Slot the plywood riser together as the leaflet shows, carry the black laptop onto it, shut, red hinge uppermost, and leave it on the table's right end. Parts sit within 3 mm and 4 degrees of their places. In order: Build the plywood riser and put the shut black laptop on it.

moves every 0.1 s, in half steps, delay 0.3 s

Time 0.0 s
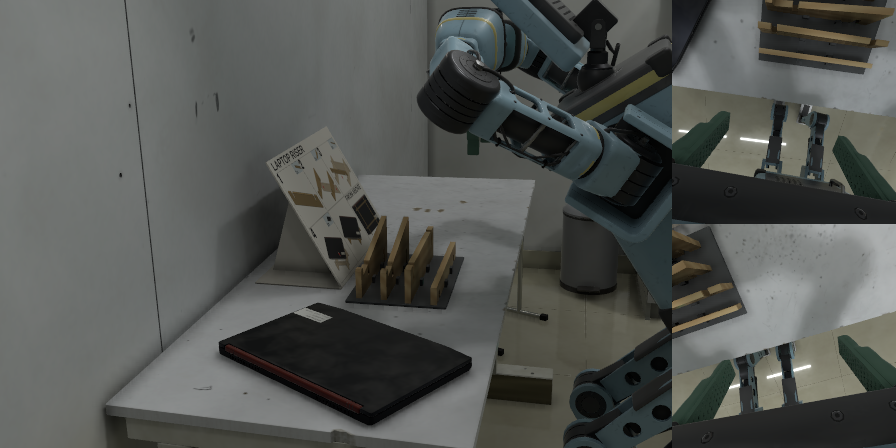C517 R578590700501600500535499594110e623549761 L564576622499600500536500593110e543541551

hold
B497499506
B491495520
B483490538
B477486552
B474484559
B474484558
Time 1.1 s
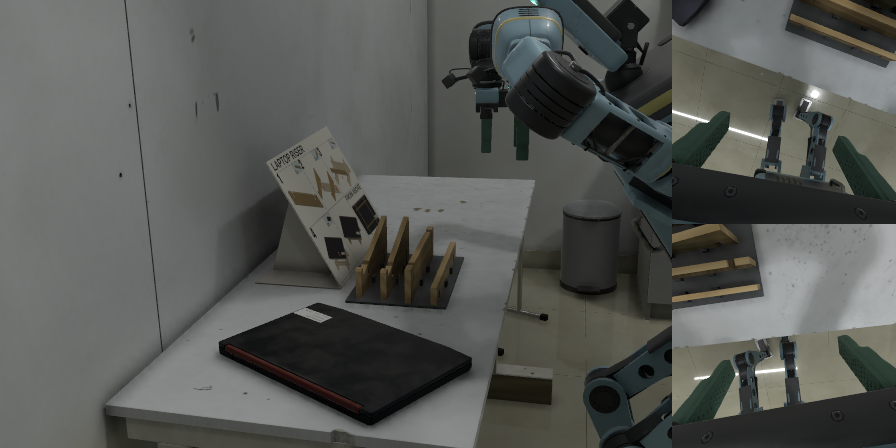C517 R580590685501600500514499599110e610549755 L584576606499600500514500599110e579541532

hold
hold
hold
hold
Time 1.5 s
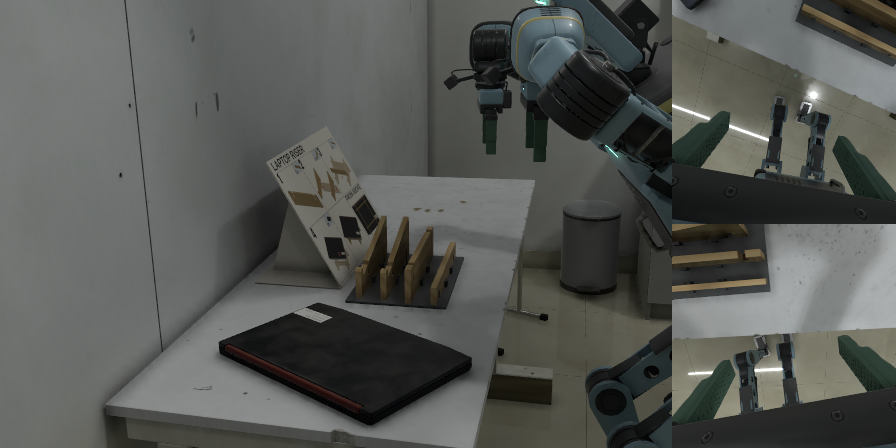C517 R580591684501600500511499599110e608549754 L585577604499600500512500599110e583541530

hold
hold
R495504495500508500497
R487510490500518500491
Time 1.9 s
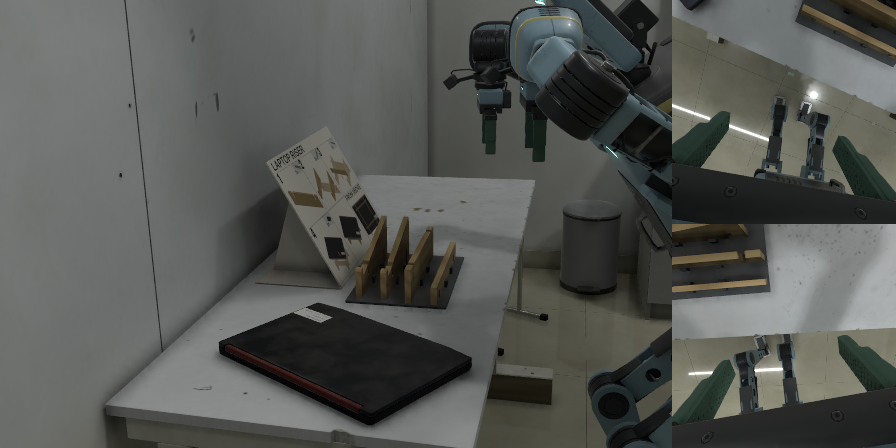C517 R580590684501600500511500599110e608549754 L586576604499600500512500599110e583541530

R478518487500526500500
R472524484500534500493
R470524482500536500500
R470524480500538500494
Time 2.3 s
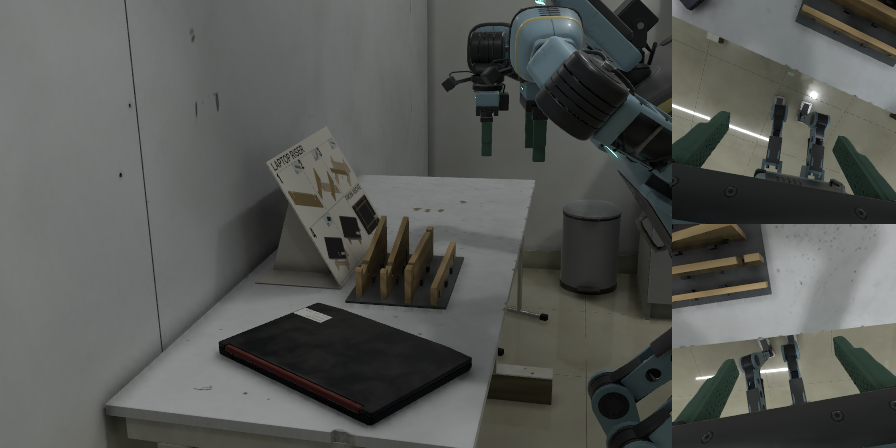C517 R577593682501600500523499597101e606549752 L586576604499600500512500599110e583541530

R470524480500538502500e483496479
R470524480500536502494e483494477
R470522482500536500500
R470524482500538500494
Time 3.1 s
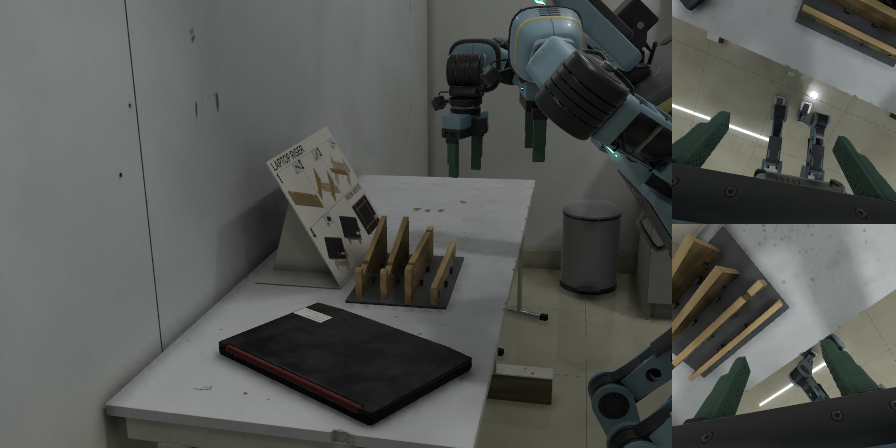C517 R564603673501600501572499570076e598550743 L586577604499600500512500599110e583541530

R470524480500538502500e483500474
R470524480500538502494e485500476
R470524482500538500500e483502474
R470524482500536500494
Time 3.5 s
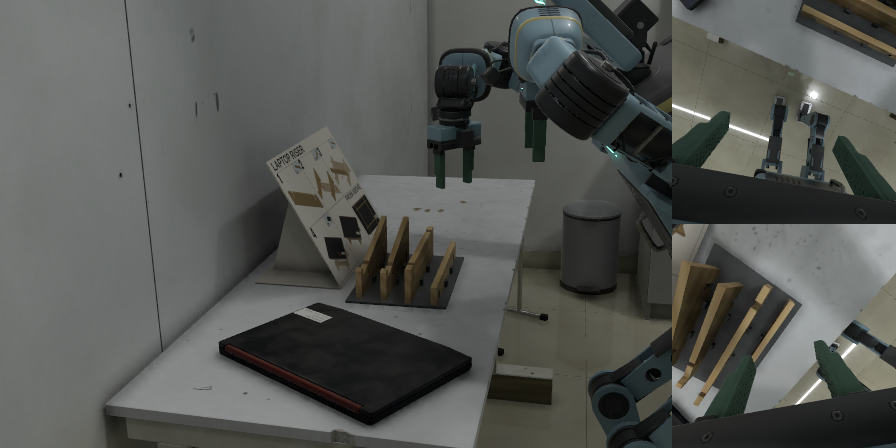C517 R558608669501600501588499547063e594551737 L586577604499600500512500599110e583541530

R470524480500536502500
R470524480500538502494
R470524480500538500500
R470524482500538500493
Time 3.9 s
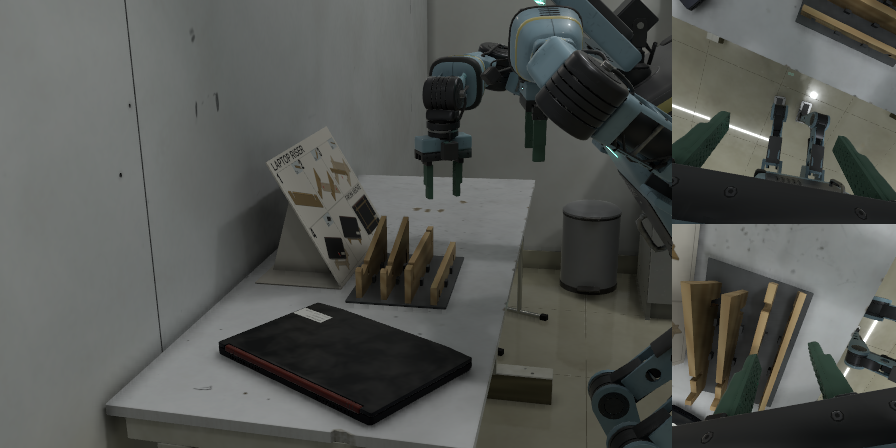C517 R551613665501600501598499520051e590552731 L586576604499600500512500599110e583541530

R470524482500536502500
R470522482500536502497
R476518485500530502500
R484514488500520500500
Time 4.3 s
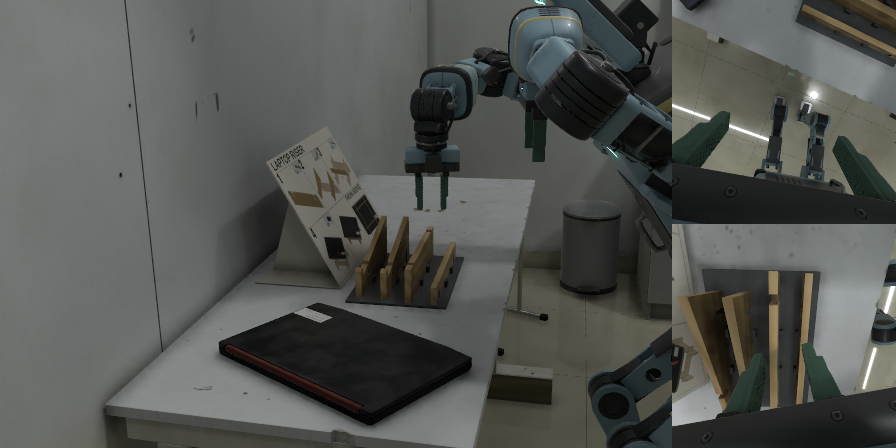C517 R545619661501600501600499492038e586554725 L586576604499600500512500599110e583541530

R493508493500510500500
hold
hold
hold
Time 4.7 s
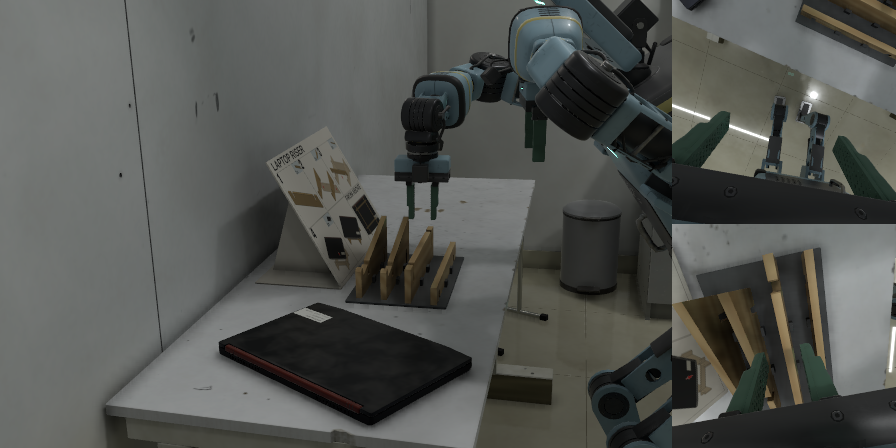C517 R541622658501600501597500476035e584556721 L586577604499600500512500599110e583541530

R501510504498502500500
R503524510e503504510
R502544512
R503554510500502500500
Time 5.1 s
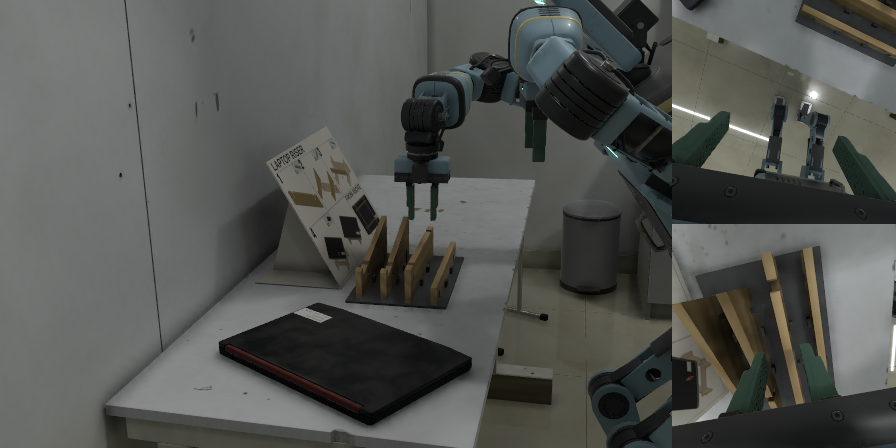C517 R541622659500600500597500475035e584556722 L586576604499600500512500599110e583541530

R503558506
R501554504
R500544500
R500532498
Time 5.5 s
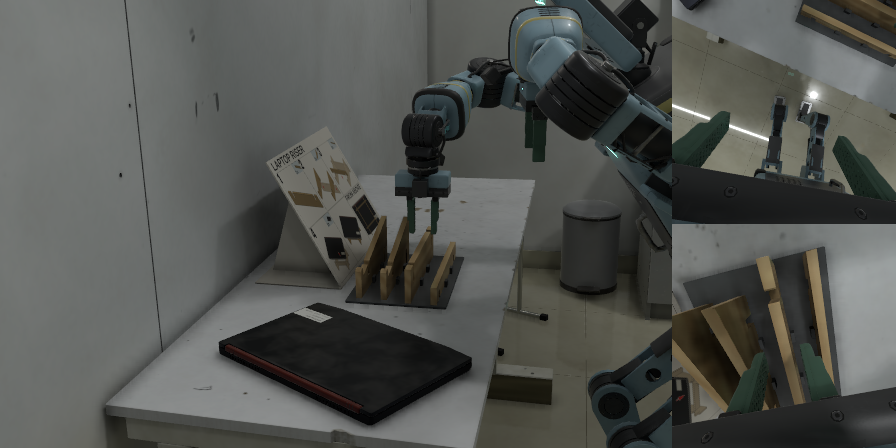C517 R542633661501600500596499474035e584561723 L586576604499600500512500599110e583541530

R500518500
hold
hold
R500500500500500500465
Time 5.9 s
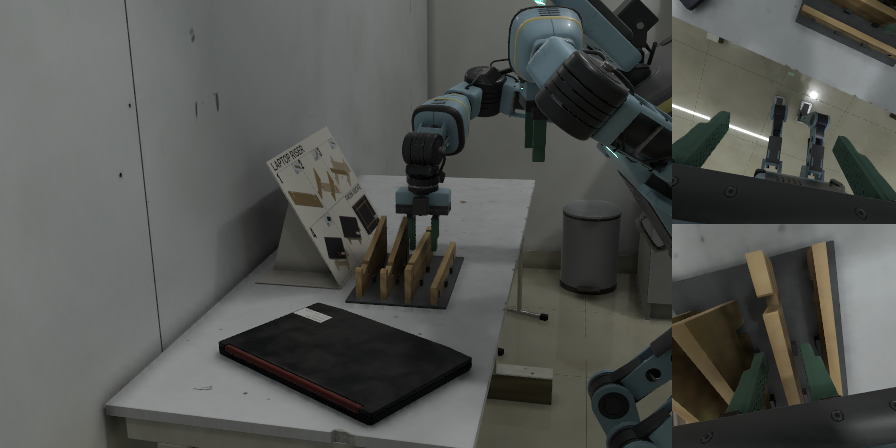C517 R542640661501600500596499474035e583565723 L586576604499600500512500599110e583541530

hold
hold
hold
hold
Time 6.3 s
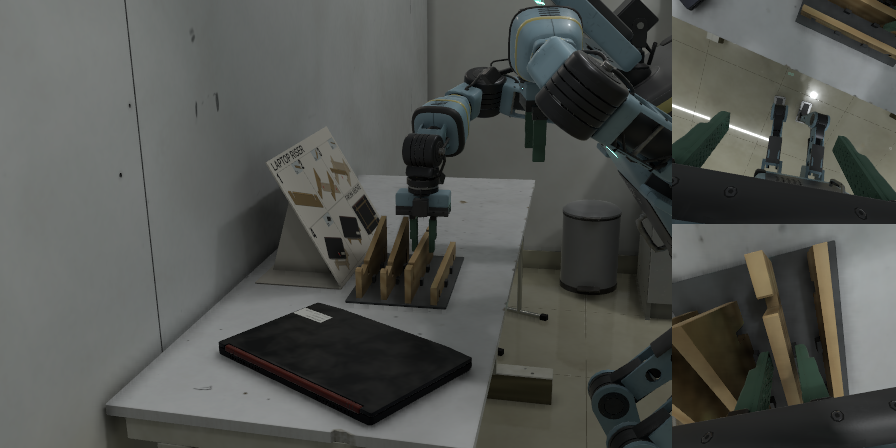C517 R542640661501600500596499474012e583565723 L586576604499600500512500599110e583541530

hold
R500482500
R500462500
R498430498
R500408500e514450504
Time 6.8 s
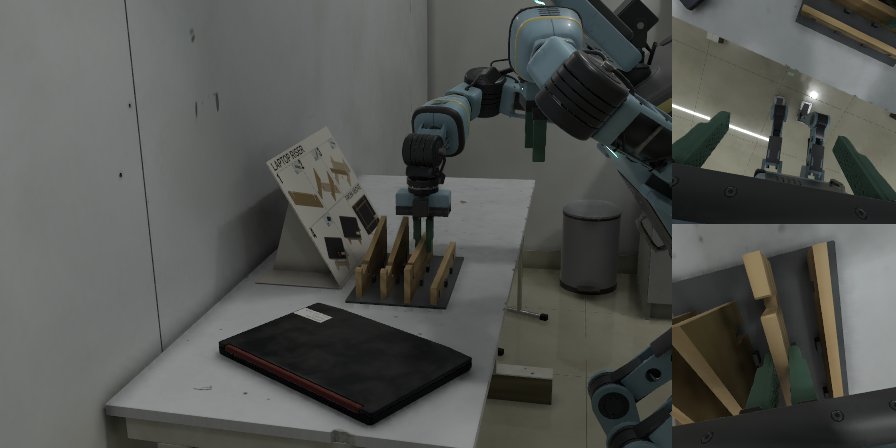C517 R542639661501600500596499474012e583564723 L586577604499600500512500599110e583541530

R504400513498508502500e520444515
R509410525498520500500
R513436538500530500500
R516466545500534500500
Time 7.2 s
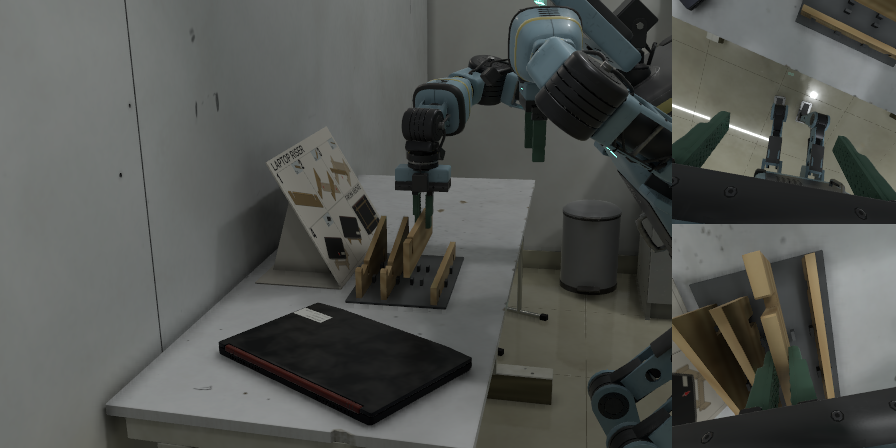C517 R542622662500600500596500472012e586555725 L586576604499600500512500599110e583541530

R516482549500536500500
R518488549500536500500
R518490549500538500500
R517490551498538500500
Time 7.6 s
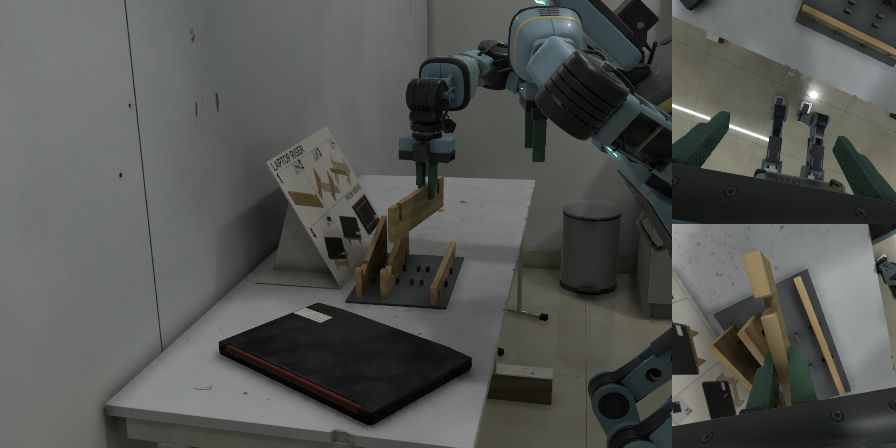C517 R545612671500600500586500449012e591549733 L586577604499600500512500599110e583541530

R517490551498538500500e533488539
R517492551500538500500
R516492549500538500500
R516494549500538500500
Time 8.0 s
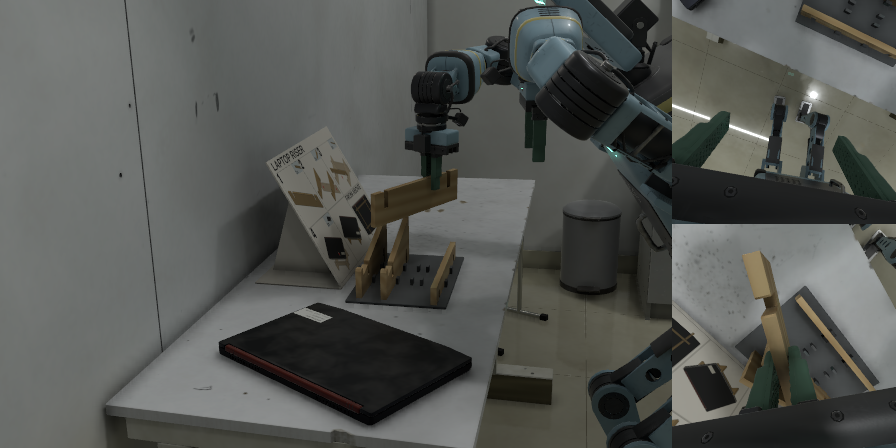C517 R549610682500600500568500427012e598548742 L586577604499600500512500599110e583541530

R515494551500538500500
R515494551500536500500
R515494551500536500500e529518538
R515496551500536500500
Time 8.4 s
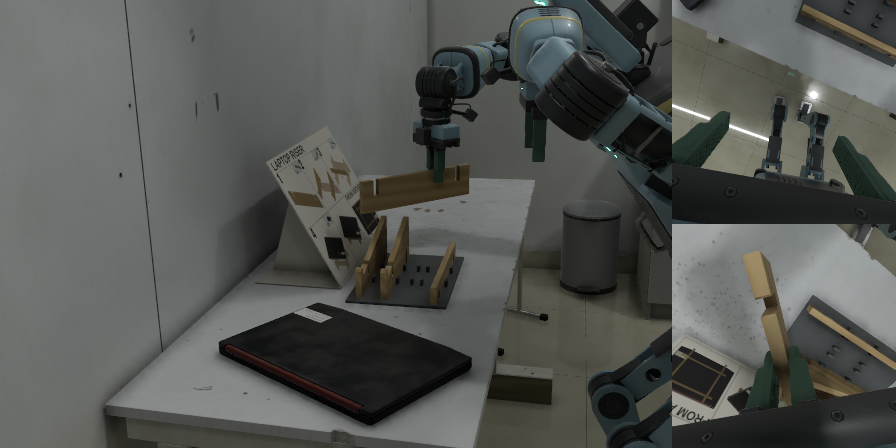C517 R553609692500600500544500410012e605547749 L586576604499600500512500599110e583541530

R515498551500538500500
R515498551500538500500e536516535
R515498551500538500500e532522533
R513498550500538500500e532520531
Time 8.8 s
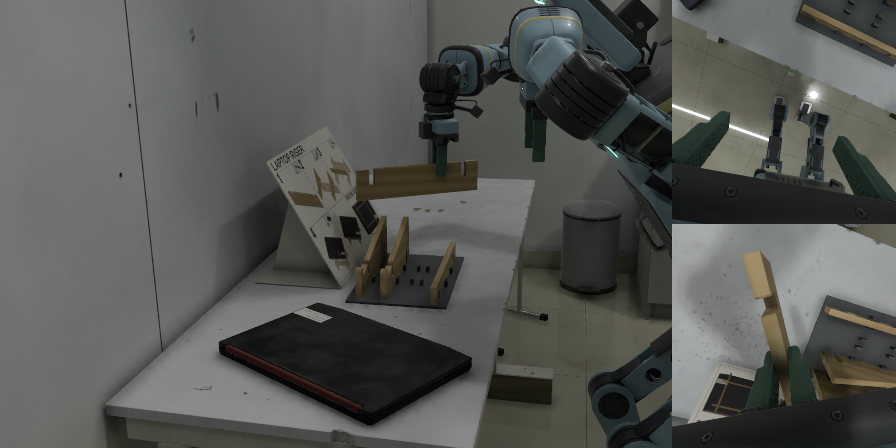C517 R556608703500600500518500402012e611550757 L586577604499600500512500599110e583541530

R511500552500538500500
R511502552500536500500
R509504552500536500500
R509506552502536500500
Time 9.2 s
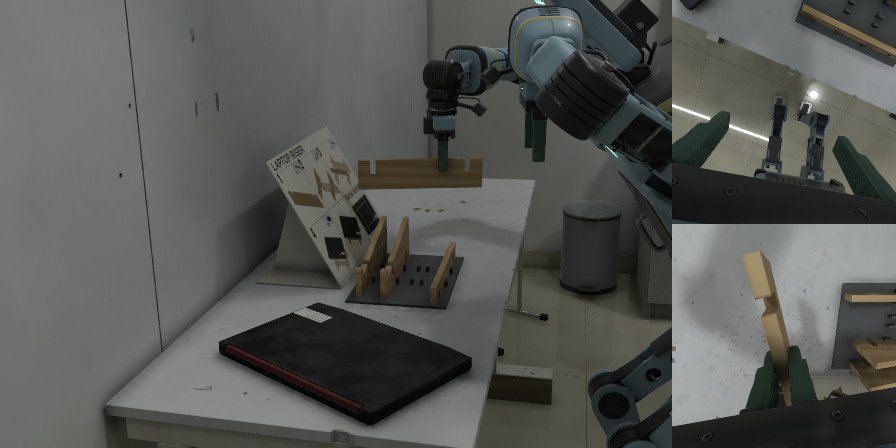C517 R559608714500600500489500401012e618554763 L586576604499600500512500599110e583541530

R507508553502538500500
R505508553500538500500
R505508553500538502500e526524518
R503512553502538502500
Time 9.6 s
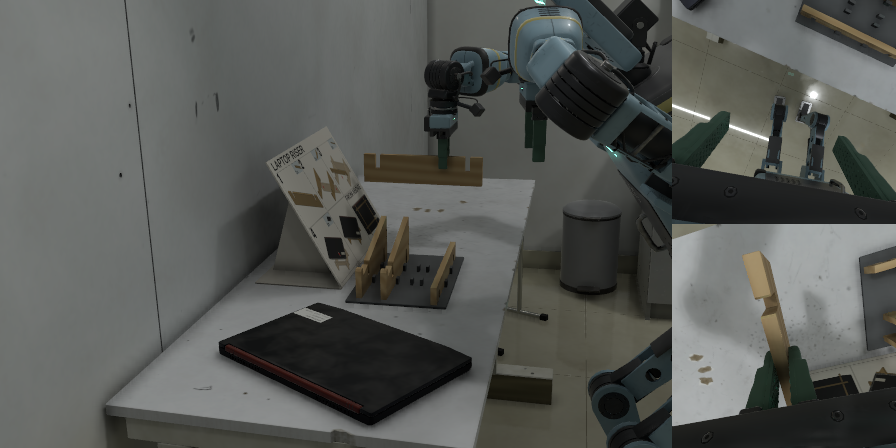C517 R561610726500600500462501407012e625557768 L586577604499600500512500599110e583541530

R503514555502538500500
R501514555500536500500
R499518554500536500500
R496518556500538500500
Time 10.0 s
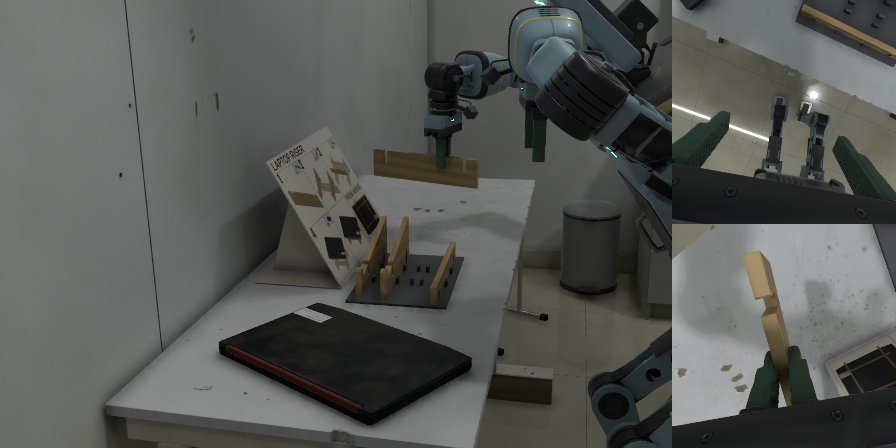C517 R561612737500600500437500422012e630561771 L586576604499600500512500599110e583541530

R496518556500538500500
R498518556502538500500
R498518556502536500500
R499518554502536500500
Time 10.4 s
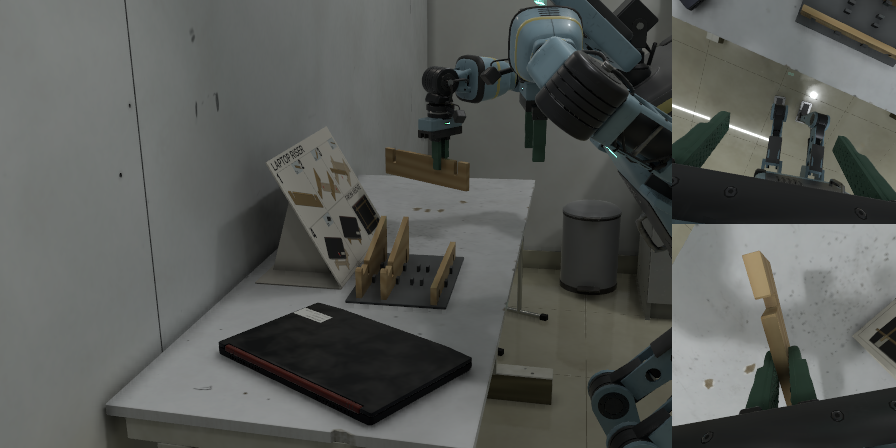C517 R561616749501600500418500442012e634564773 L586576604499600500512500599110e583541530

R498520556500538502500e508502503
R496518556500538502500
R496516556502538500500
R497518554502538500500
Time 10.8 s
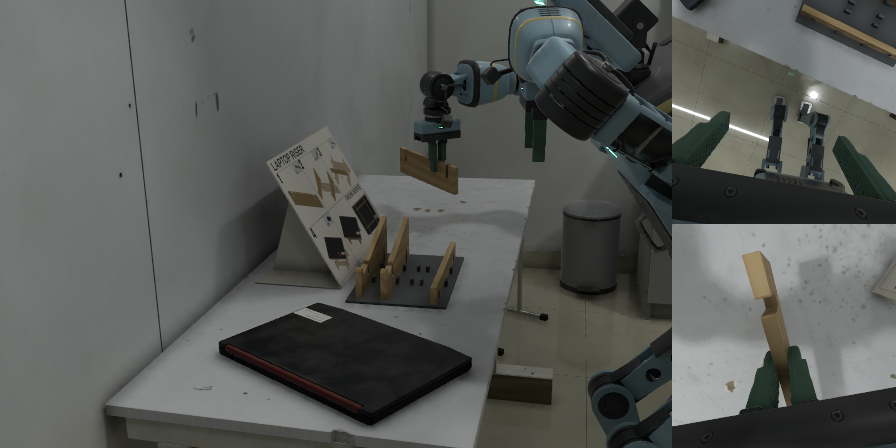C517 R560621761501600500405501467012e636566774 L586577604499600500512500599110e583541530

R497520554502538500500
R498520556502536500500
R499522554500536500500
R499526550500534500500
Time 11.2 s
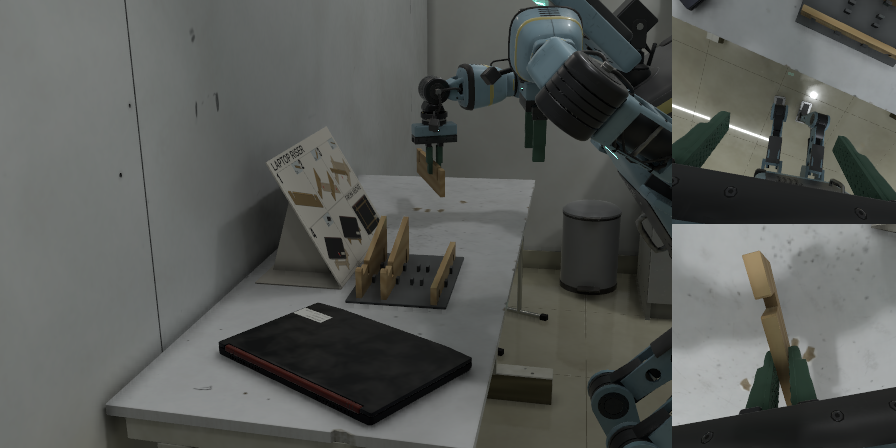C517 R559625773501600500400501496012e636568775 L586576604499600500512500599110e583541530

R498516532502522500500
hold
R500498500
hold
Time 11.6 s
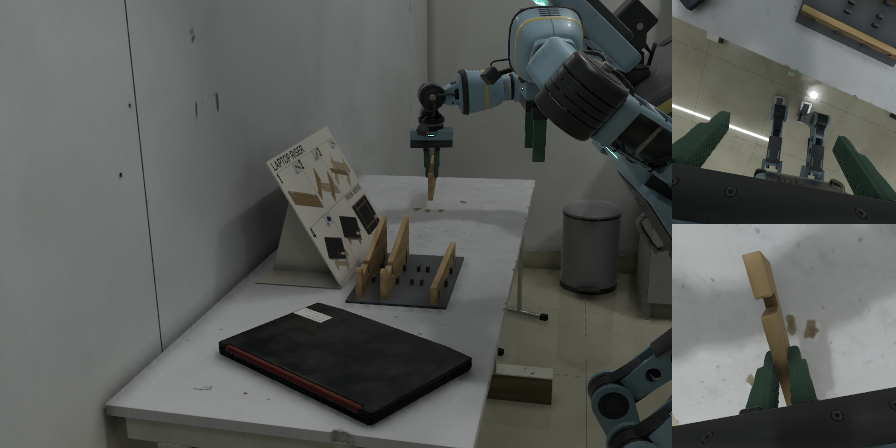C517 R559630783501600500402501519012e635569774 L586576604499600500512500599110e583541530

R500504502500502500500
R498528514500510500500
R499552524500516500500
R500554518500512500500
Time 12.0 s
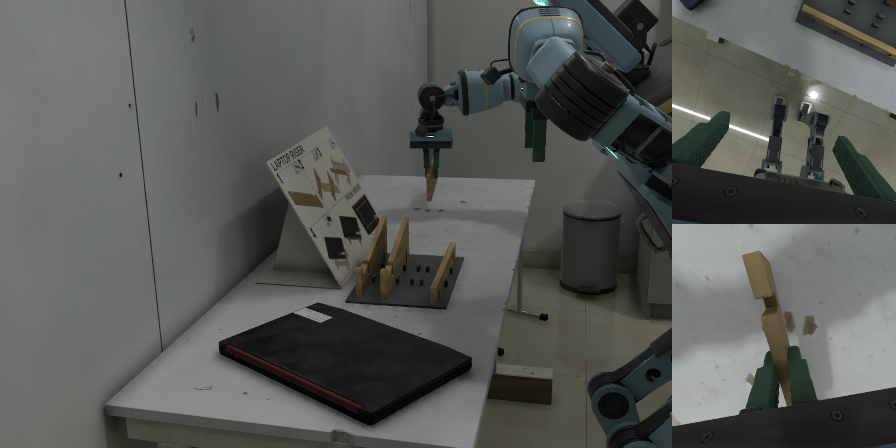C517 R559630783501600500402501520012e635570774 L586576604499600500512500599110e583541530

R501540508
R500524502
R502516500502500500500
R500508500
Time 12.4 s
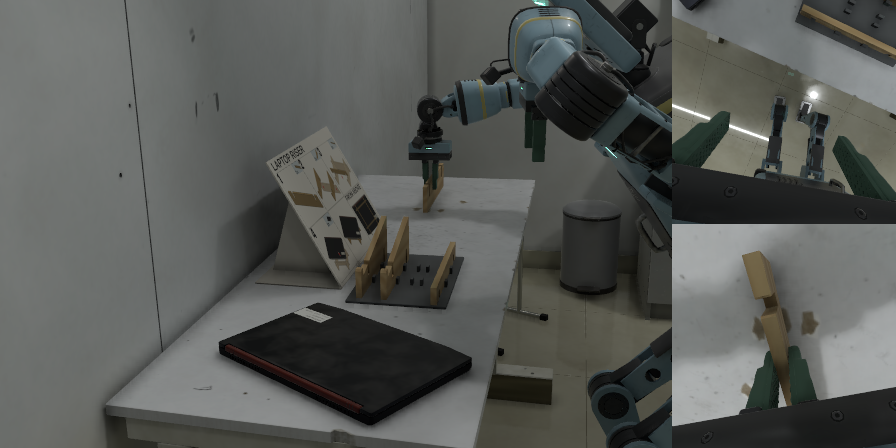C517 R559640787501600499404501527012e634573774 L586577604499600500512500599110e583541530

hold
hold
R502504500500500498524
hold
hold
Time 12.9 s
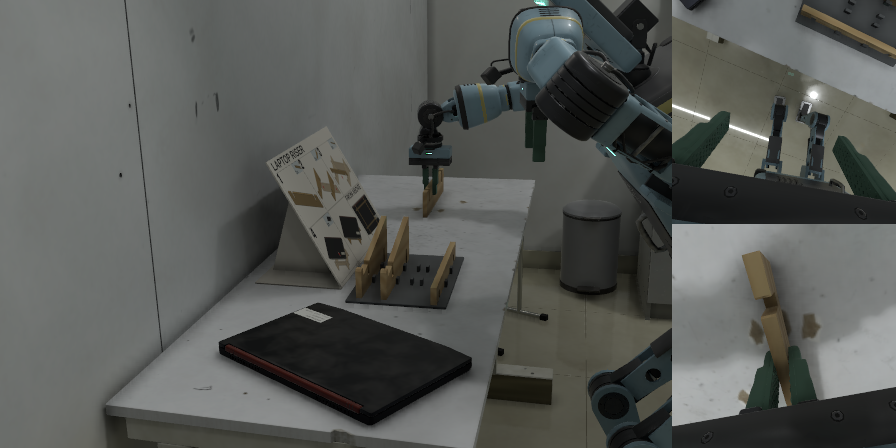C517 R559642787500600500404500527012e633573774 L586576604499600500512500599110e583541530

hold
hold
hold
R500484500
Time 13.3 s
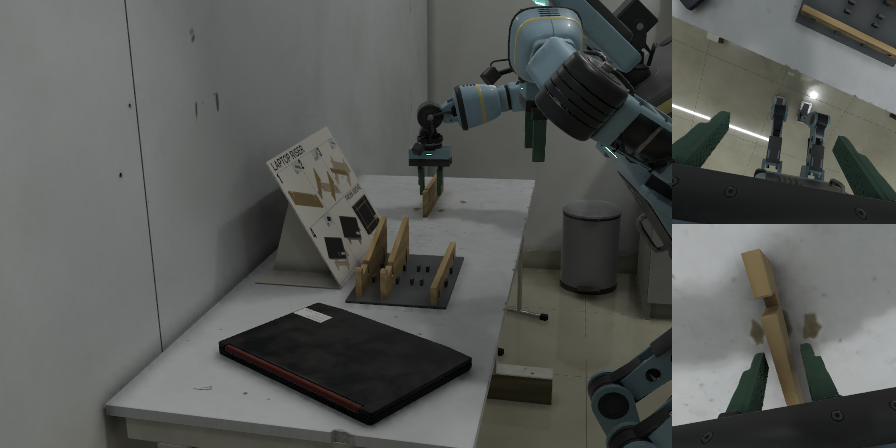C517 R559642787501600500404501527036e633573774 L586576604499600500512500599110e583541530

R498466498e504486499
R494444483e504478499
R491432460e503472496
R483446431
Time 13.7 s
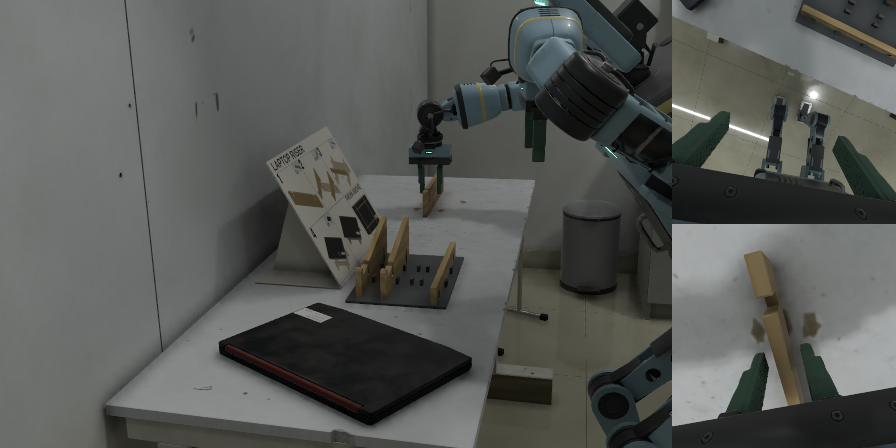C517 R559639786501600500404501527036e634572774 L586576604499600500512500599110e583541530

R478470410500500500500
R474486398
R474492396
R474492396
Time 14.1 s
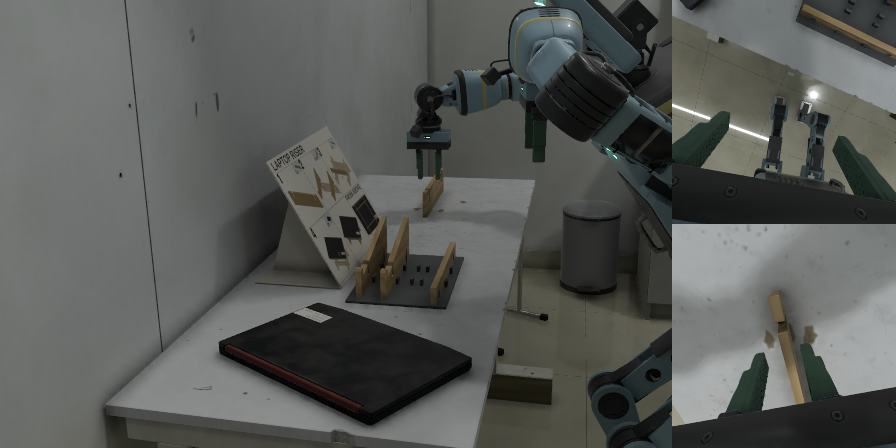C517 R556628773501600500404501527036e632567773 L586576604499600500512500599110e583541530

R474492396
R474492396e455478474
R476494396
R476492396500498502500
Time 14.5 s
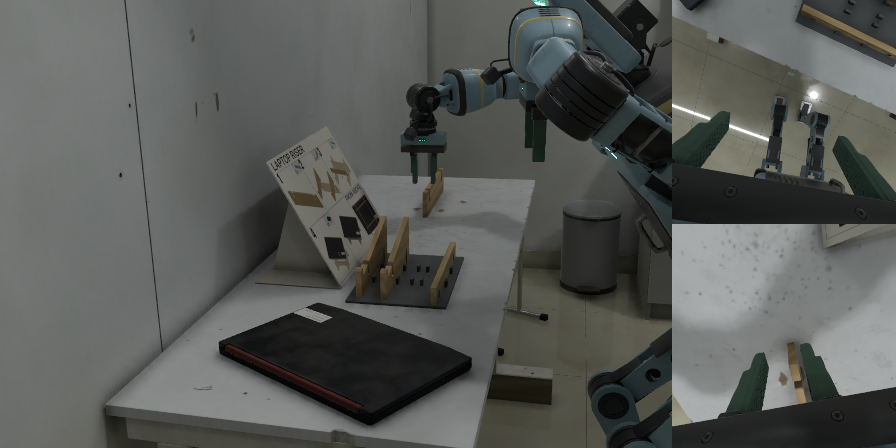C517 R550626751501600500404501527036e624565769 L586576604499600500512500599110e583541530

R476494396
R474492396
R474492396
R474492396e445482446
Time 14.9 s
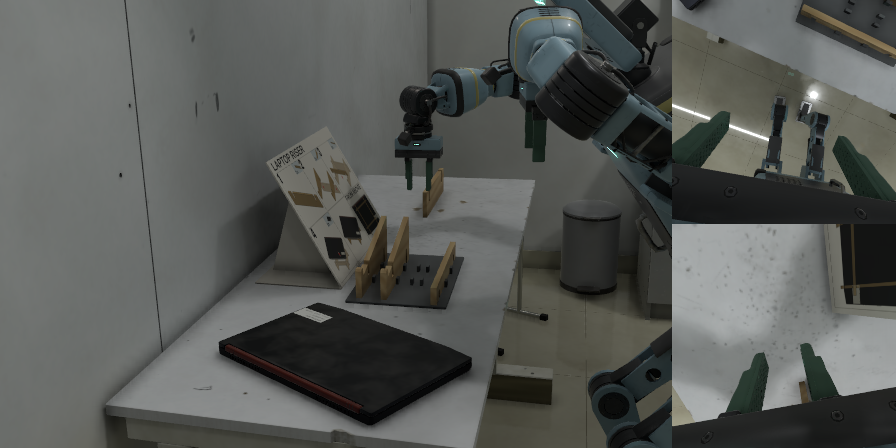C517 R545625728501600501404500527036e613561762 L586577604499600500512500599110e583541530

R475492398e447482442
R475490398e446486436
R476492396
R474492394
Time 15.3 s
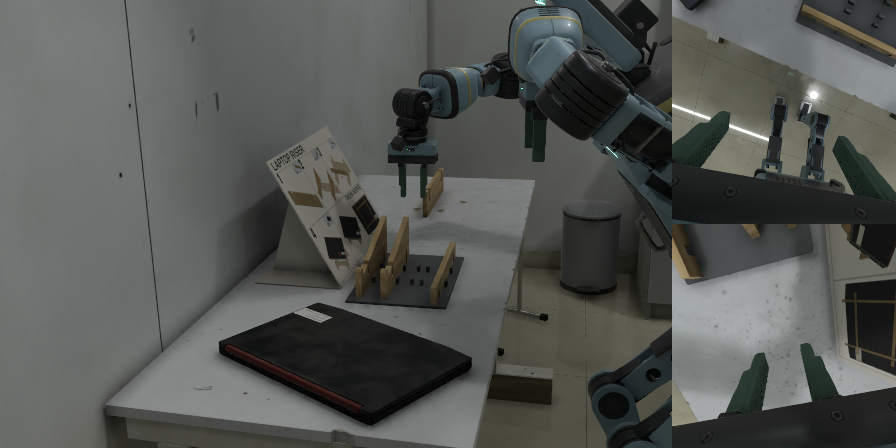C517 R540623706501600501404501527036e601558751 L586577604499600500512500599110e583541530

R475496398
R477498398
R478500406500498500500
R483502431
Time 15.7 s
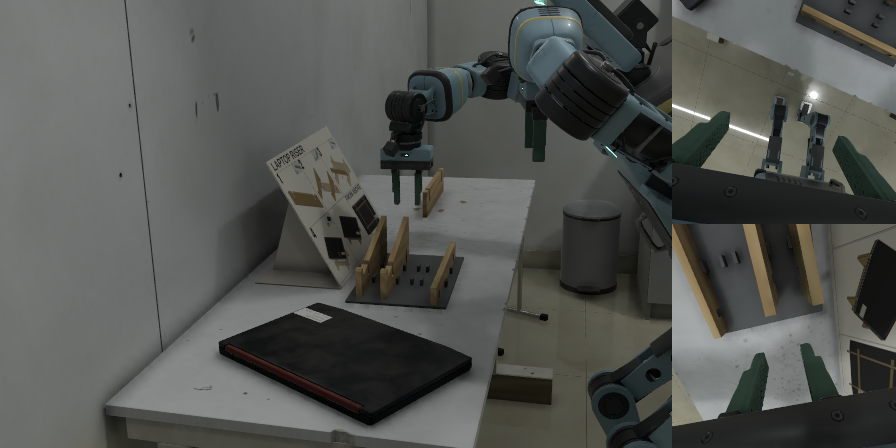C517 R534621683501600501404501527036e590557735 L586576604499600500512500599110e583541530

R490502456
R494502481
R499500494
hold
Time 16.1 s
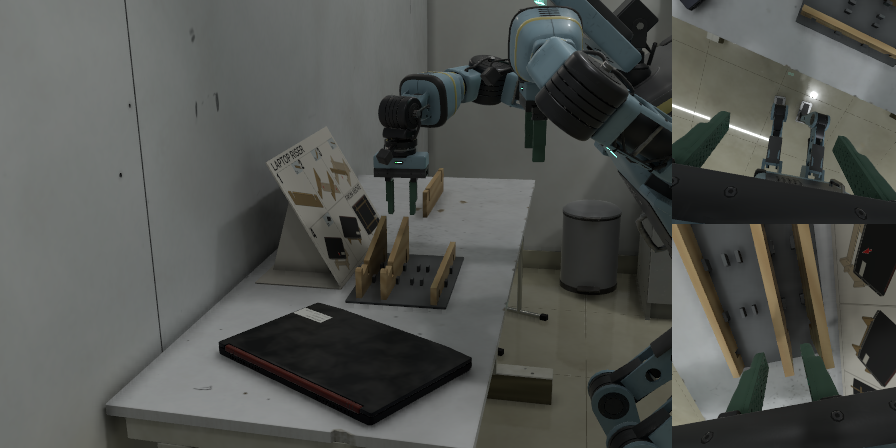C517 R531622668501600501403501526036e584558722 L586577604499600500512500599110e583541530

hold
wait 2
R499512496
R497526490498500500500
R498542486
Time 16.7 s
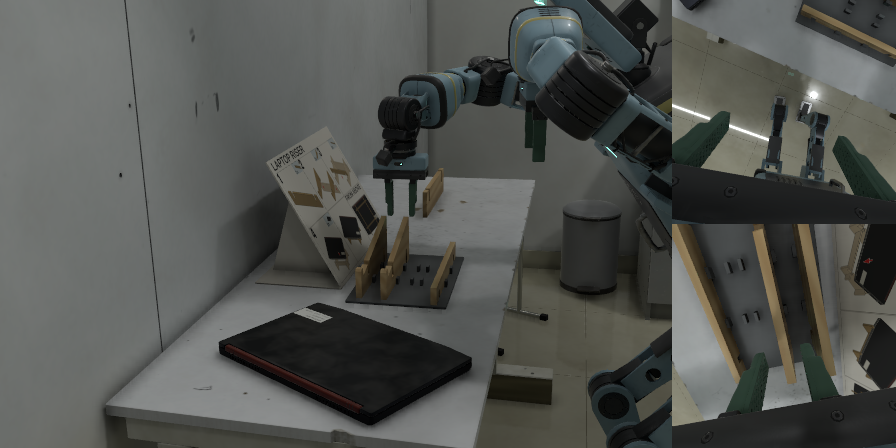C517 R531622667501600501403501526036e584558722 L586576604499600500512500599110e583541530

R498554486
R499558492e493522491
R498554498
R500544500
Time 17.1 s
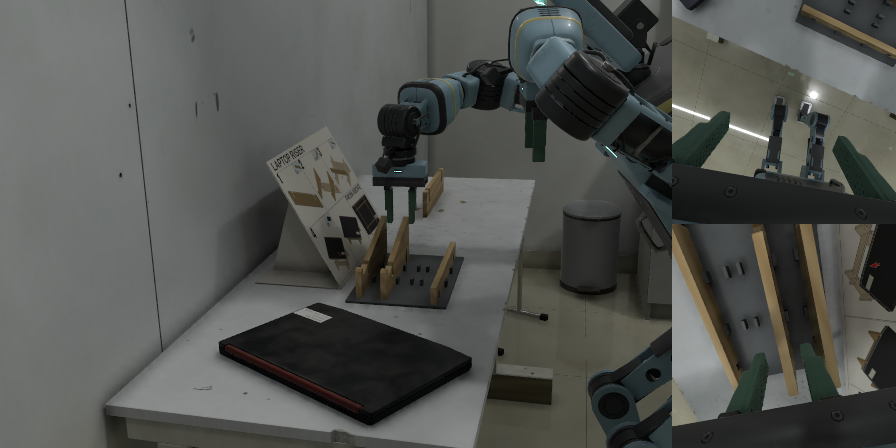C517 R530628665501600500403501526036e582563720 L586576604499600500512500599110e583541530

R502534500
R500518500
hold
hold
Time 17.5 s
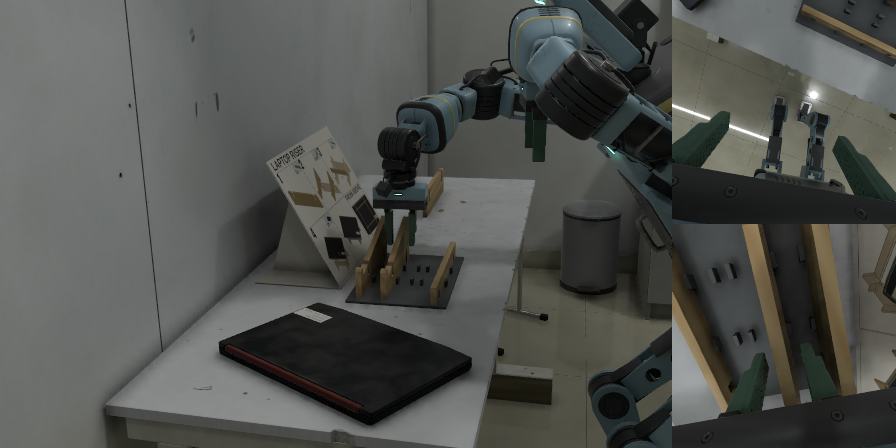C517 R530639664501600500403501526036e581567719 L586577604499600500512500599110e583541530

R500500500500500500464
hold
hold
hold
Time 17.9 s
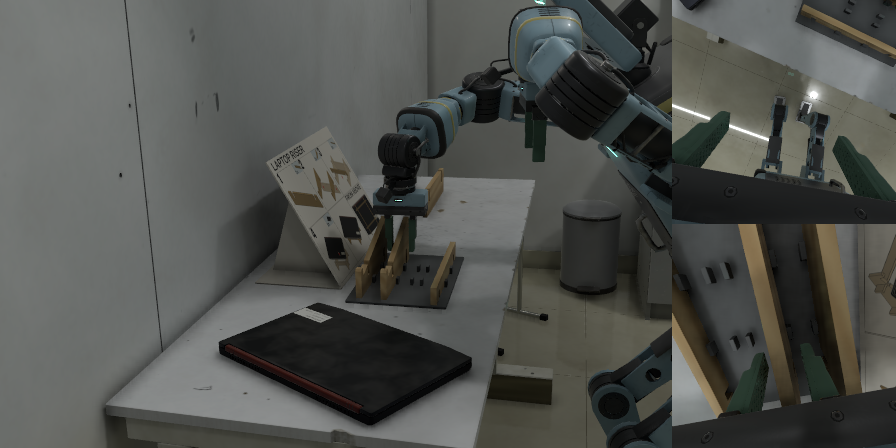C517 R530640664501600500403501526035e581567719 L586576604499600500512500599110e583541530

hold
hold
R500482500
R501464504
R507442525500494500500
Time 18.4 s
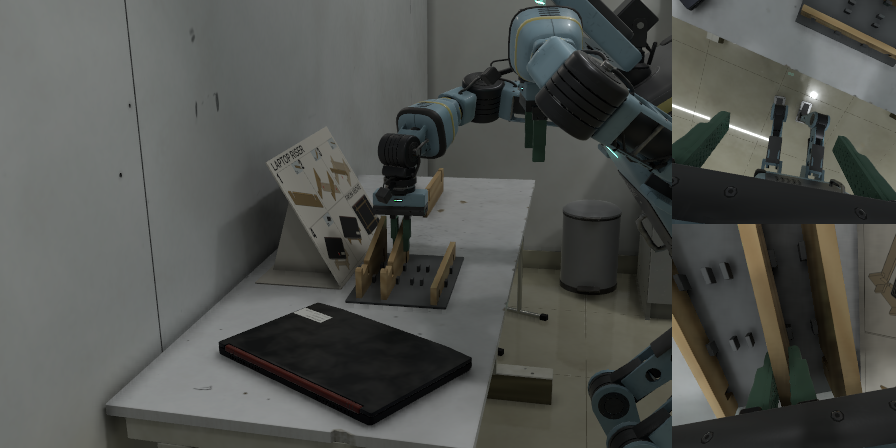C517 R530641664501600500403501526012e581567719 L586576604499600500512500599110e583541530

R515432551498486500500
R522446580498478500500
R527472599500472500500
R528486607500472500500
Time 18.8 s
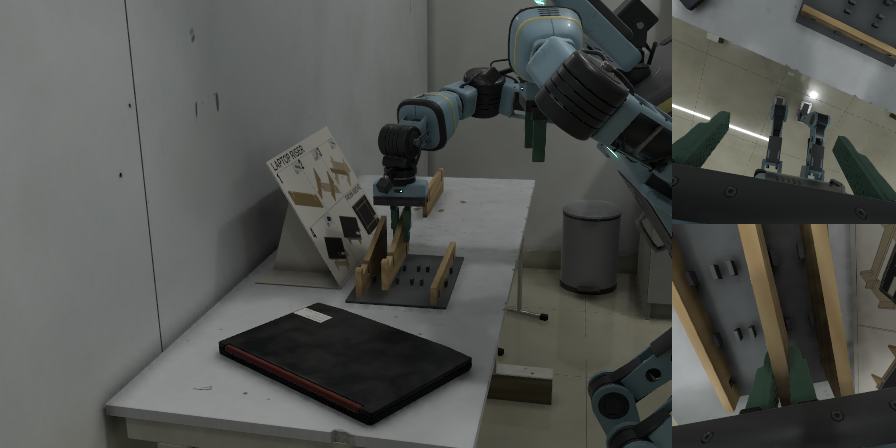C517 R531632668501600500403501523012e584561725 L586577604499600500512500599110e583541530

R528486607500472500500
R528488607500470500500e555496574
R528488607500470500500
R528488607500470500500
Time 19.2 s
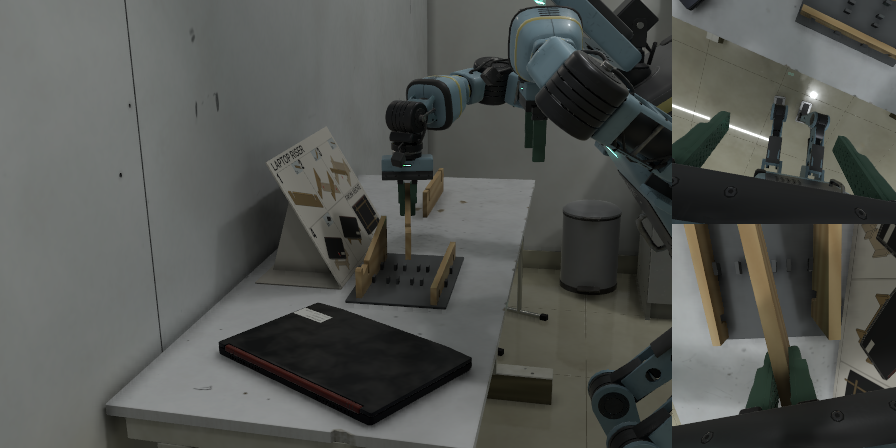C517 R537625689501600500400501503012e594560743 L586577604499600500512500599110e583541530

R530488607502472500500
R530488607502472500500
R528488607500470500500
R530488607500470498500e561508543
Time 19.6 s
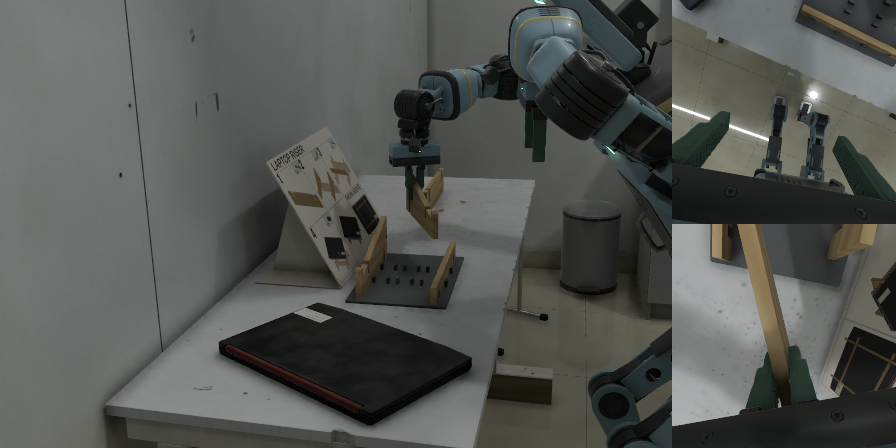C517 R543623712500600500402500480012e608561758 L586577604499600500512500599110e583541530

R530488609500470498500e558506536
R530488609500470500500e560510534
R530490607500472500500e555514530
R530492607500472500500e553514525
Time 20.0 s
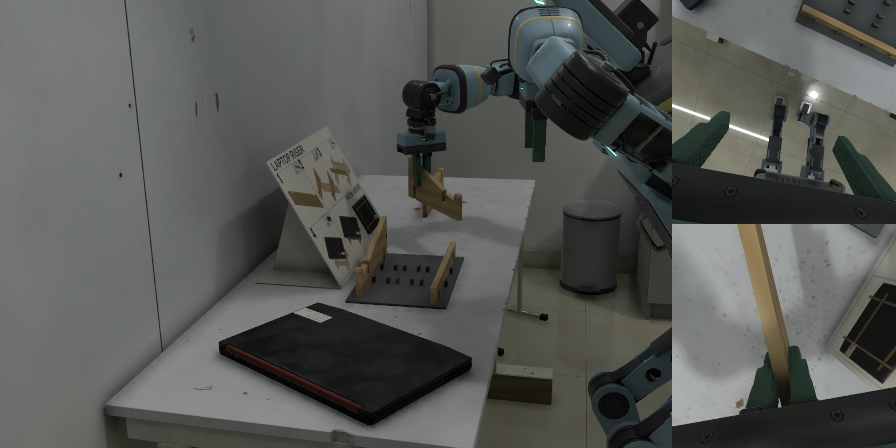C517 R549621735501600500409500459012e621563767 L586577604499600500512500599110e583541530

R528494607500470500500e548512521
R530496609502470500500e542508516
R530496607502470500500
R530498605500470498500
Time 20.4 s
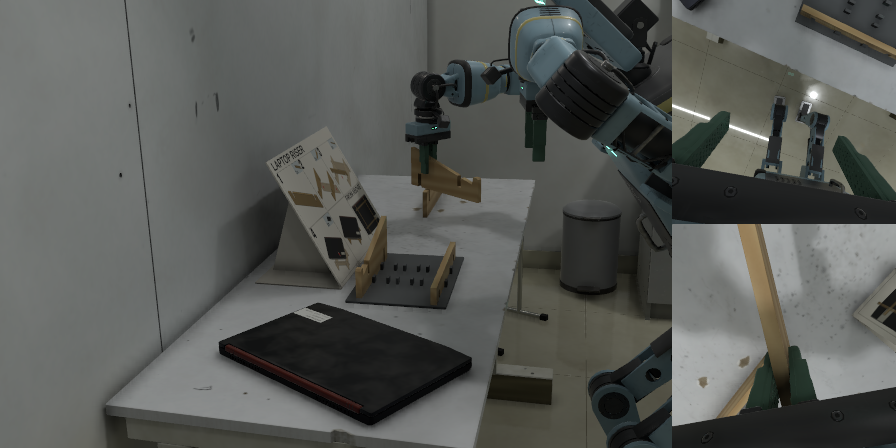C517 R555619758500600499420500440012e633566773 L586577604499600500512500599110e583541530

R530498607500470498500
R530500609500470500500
R530498607500470500500
R530498607500470498500
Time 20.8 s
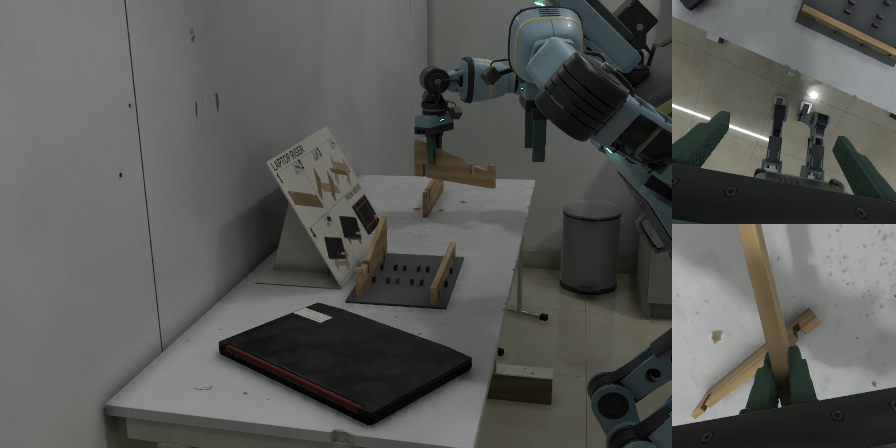C517 R562618781500600499436500423012e639568775 L586576604499600500512500599110e583541530

R530500605500470498500
R526504602500470500500
R525508596502472500500
R519510571502480500500
